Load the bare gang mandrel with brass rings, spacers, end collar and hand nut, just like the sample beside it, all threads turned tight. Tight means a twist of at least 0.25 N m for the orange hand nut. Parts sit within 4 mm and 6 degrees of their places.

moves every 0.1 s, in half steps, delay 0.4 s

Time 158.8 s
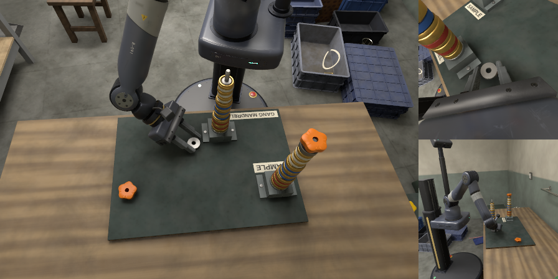C562 R498663334573564475467500405037e480550380

R499498502
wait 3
R501488503
R501476503
R501454506
R502432508
R502414511
R503402514
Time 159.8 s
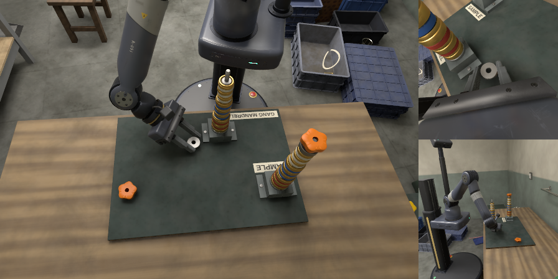C562 R498660334573564475467500405037e480548381

R503400517500502500500
R504400519500504500500
R506402520498506499500
R507402519498510499500
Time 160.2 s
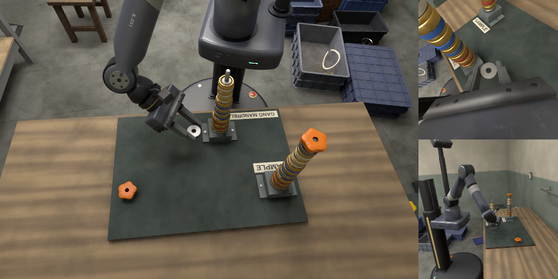C562 R498643336572564475467500405037e487536389

R508402520500510500500
R510404521501510498500
R517404521501510498500
R525408521500512500500
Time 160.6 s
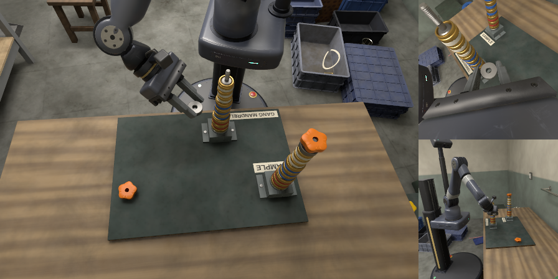C562 R499621340571564471462500407037e496523403

R544418517498512499500
R558436510498510499500
R555468500500508500500
R545498494
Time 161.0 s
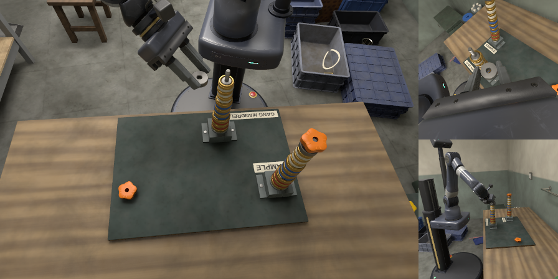C562 R503600345568565465454500411037e509514418

R529510493499502497500
R512510496
R503506499
hold
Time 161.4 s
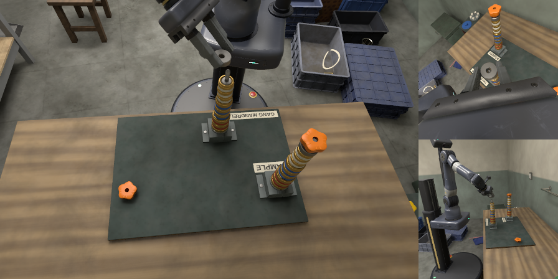C562 R514593345566565461449500414037e518511427

hold
R499506502
R497514501
R498516499
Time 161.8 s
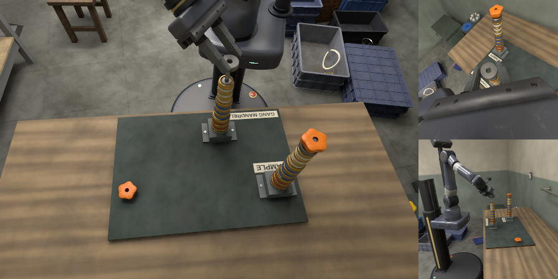C562 R516594344566564461449500414037e518511426

R500514500
R501514503
R499516502
R499518502
R499518502
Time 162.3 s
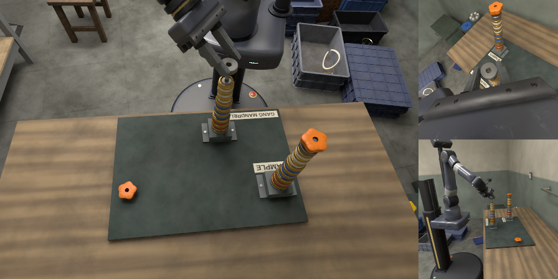C562 R516597344566564461449500414037e517512425

R499518502
R500518500
R500514500
R499508502500500500514
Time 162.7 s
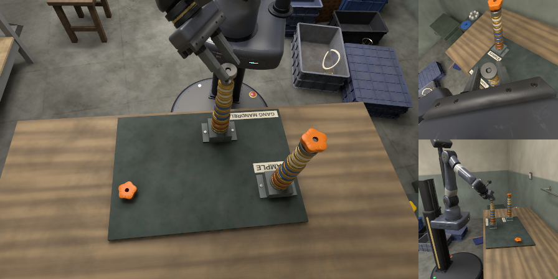C562 R516601344566564461449500414037e516512423

R499504502
hold
hold
hold
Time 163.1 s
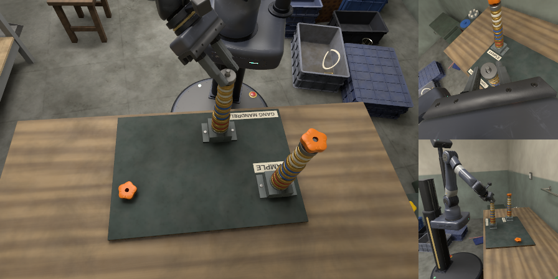C562 R516604344566564461449500414037e515513421

hold
R493494507500500500512
R478492515500502500500
R454498523500514500500
R433508525499528497500
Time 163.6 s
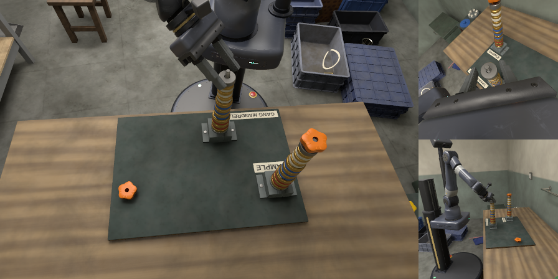C562 R516605344566564461449500414051e514513421

R428516515498546496500
R431522503496562495500
R437522494495568497500
R434520491497568498500
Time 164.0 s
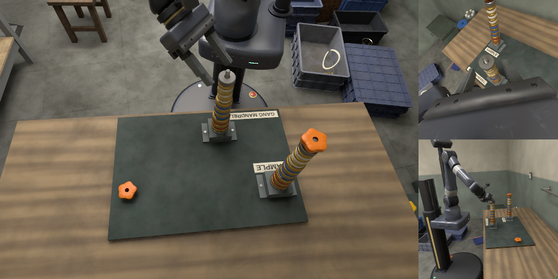C562 R509604348563564456442500418063e514513423

R432524491501568498500
R431530493504568498500
R430538490507568497500
R431544486511568498500
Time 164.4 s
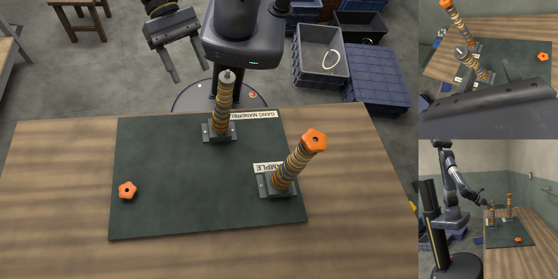C562 R494609348539560430412501452063e514512427

R430550478516568498500
R430550468517568497500
R433548461519566493500
R434542454519566493500
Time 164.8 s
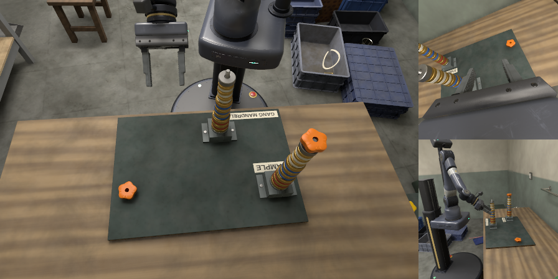C562 R478617346502563422400504501063e514512427

R439536451517564492500
R448532452515562488500
R458532455517562482500
R466534456514564478500
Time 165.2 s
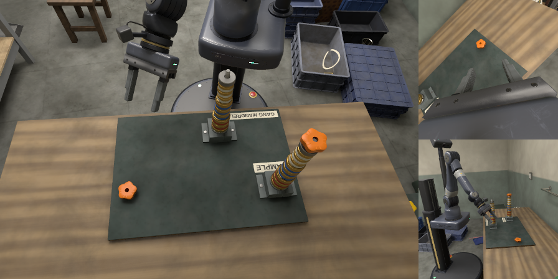C562 R461629338466575443417504555063e509516412

R479536455513562473500
R492536457514558468500
R509536458512554463500
R521536454510550459500
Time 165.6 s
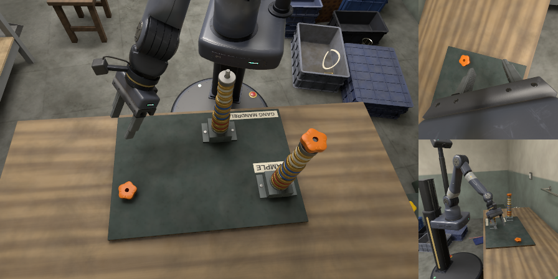C562 R451637328456585472452503588063e504525395

R526536438508542455500
R527534422504534457500
R517530427499522468500
R505526441497510483500
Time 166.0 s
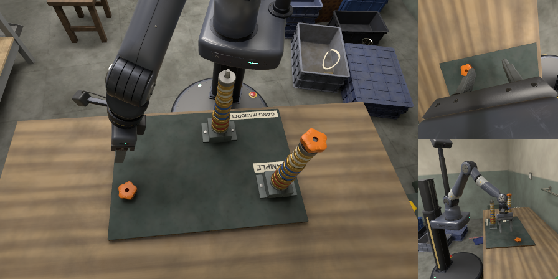C562 R452645317475597497493502600063e497538380

R499520466497504493500
R500516486
R499508497498500499500
hold
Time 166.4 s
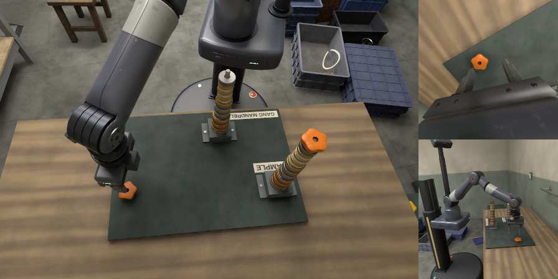C562 R455652302499600501511499599063e491555369

hold
hold
R497514498500498500500
R493532496
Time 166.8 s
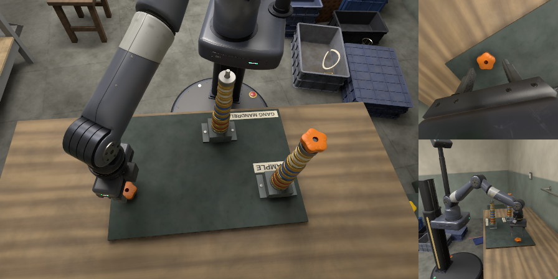C562 R455655300500600500512500599063e490558367

R494538498
R497534501
R499524502
R499514502
hold
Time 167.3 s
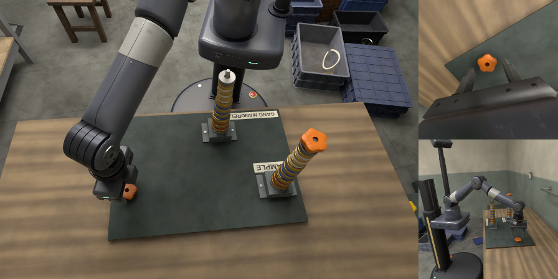C562 R454659299500600500511500599063e489562366

hold
R502498501500500500471
hold
hold
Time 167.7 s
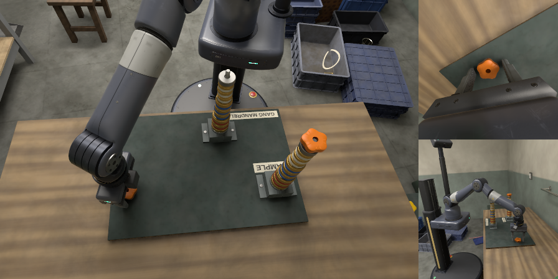C562 R454664299500600500511500599063e488564365

hold
hold
hold
hold
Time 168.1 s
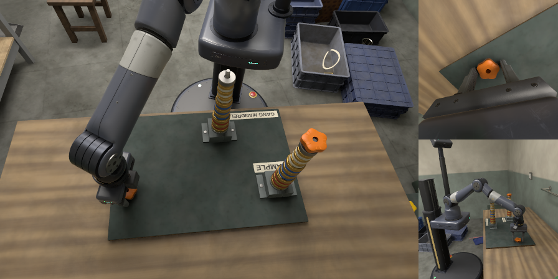C562 R454664299500600500511500599046e488564365

hold
R501488503
R504472505
R515446514
R526426522
R539412532500498500500
R547414541500496500500
